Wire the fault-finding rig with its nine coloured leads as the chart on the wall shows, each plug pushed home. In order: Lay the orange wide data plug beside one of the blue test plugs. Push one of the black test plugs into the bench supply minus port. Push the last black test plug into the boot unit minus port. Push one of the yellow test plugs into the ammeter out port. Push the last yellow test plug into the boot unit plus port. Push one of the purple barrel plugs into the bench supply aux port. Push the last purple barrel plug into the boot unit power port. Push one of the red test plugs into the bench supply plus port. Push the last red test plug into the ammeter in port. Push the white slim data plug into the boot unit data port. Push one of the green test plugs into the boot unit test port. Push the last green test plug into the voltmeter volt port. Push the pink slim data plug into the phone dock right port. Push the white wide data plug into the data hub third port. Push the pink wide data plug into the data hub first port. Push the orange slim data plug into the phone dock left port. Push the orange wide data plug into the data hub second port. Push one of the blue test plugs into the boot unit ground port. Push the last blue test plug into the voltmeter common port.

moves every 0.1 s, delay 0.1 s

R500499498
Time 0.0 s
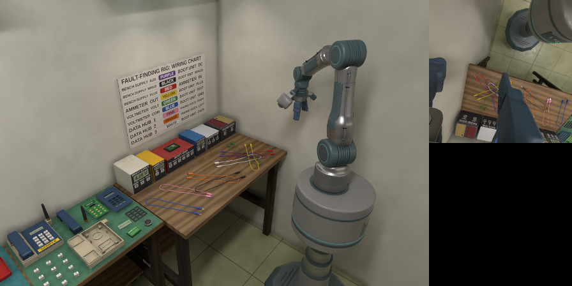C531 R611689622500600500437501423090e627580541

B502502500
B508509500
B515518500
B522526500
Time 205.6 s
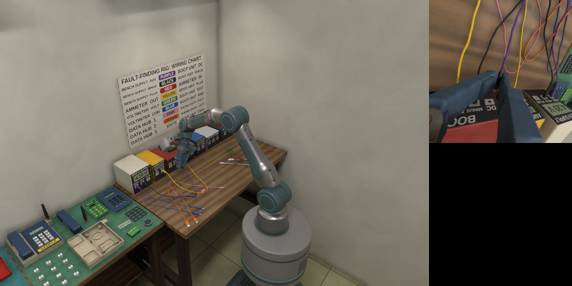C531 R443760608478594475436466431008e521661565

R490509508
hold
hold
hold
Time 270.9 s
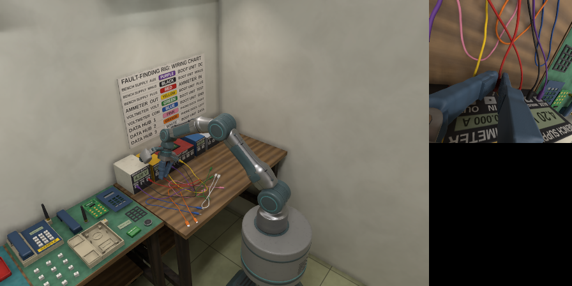C531 R421765592478594474439466429007e508667560

hold
hold
hold
R502498501
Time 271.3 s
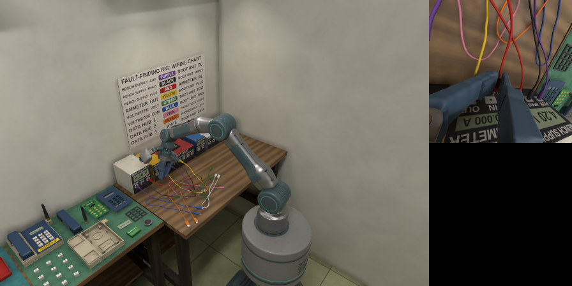C531 R421765592478594474439466429007e508667560

hold
hold
hold
hold
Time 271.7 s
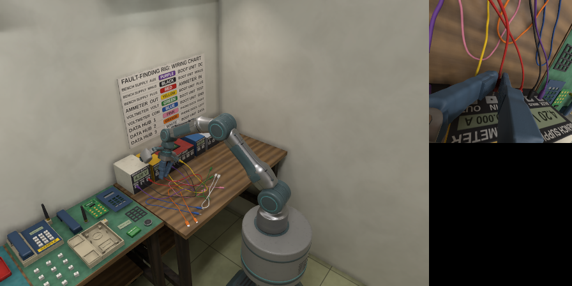C531 R421765592478594474439466429007e508667560

R501499500
hold
hold
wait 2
R499498501
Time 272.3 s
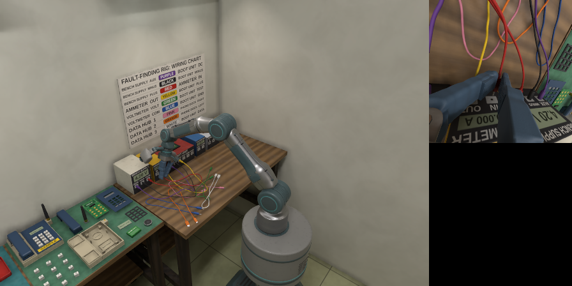C531 R421765592478594474439466429007e508667560

R497498502
R496499503
R497499503
R497499503
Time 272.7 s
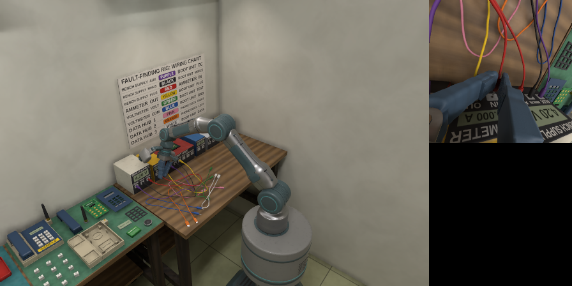C531 R419765593478594474439466429007e507668561

R497499503
R497498503
R496498504
R495499504
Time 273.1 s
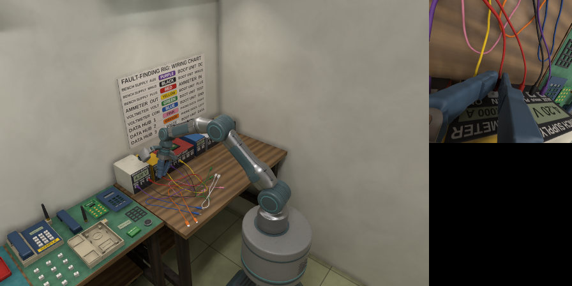C531 R418764595478594474439466429007e506670562

R495499504
R495499504
R494499505
R494499505
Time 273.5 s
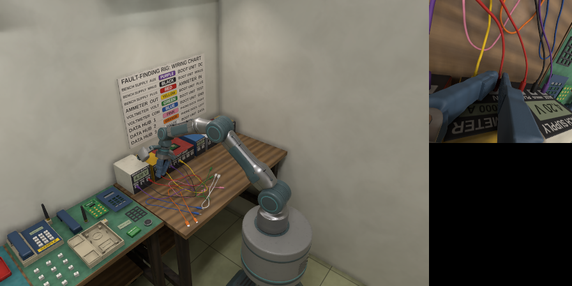C531 R417764596478594474438466429007e505671563

R496499503
hold
hold
R500499500
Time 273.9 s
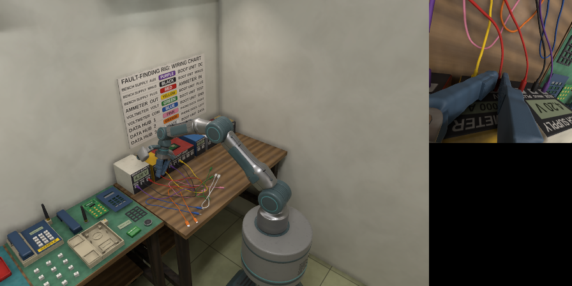C531 R416764596478594474438466429007e504672564

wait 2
R500499500
hold
R500499500500500500500
R500499500500500501500
R500499499
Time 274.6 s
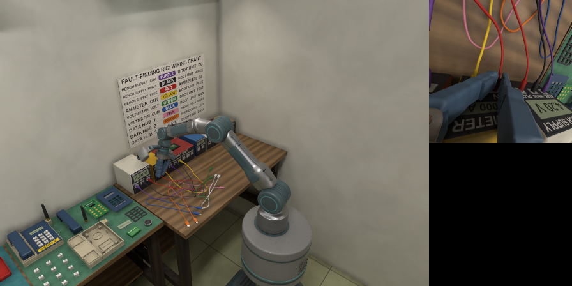C531 R416764596478594474439466429007e505671563

R501499499
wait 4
R501499498
hold
hold
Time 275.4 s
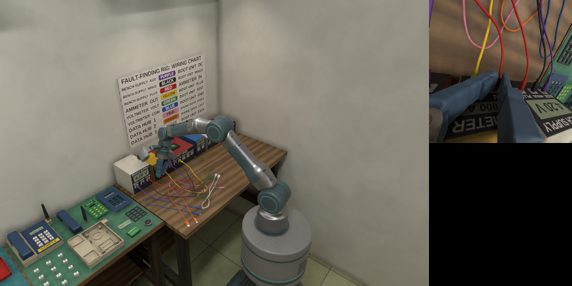C531 R416765596477594474439466429007e505671563

R501499498500500500511
R500499498
R499499498
R499499498
hold
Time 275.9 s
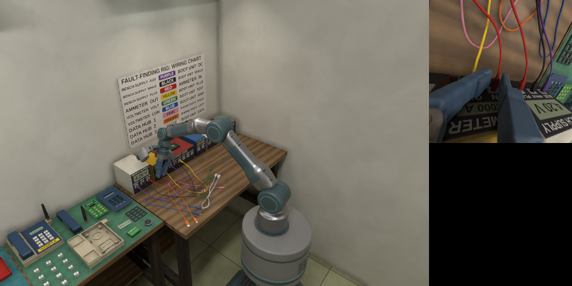C531 R416765595477594474439466429018e505671563

hold
R501498500500500501500
hold
hold
hold
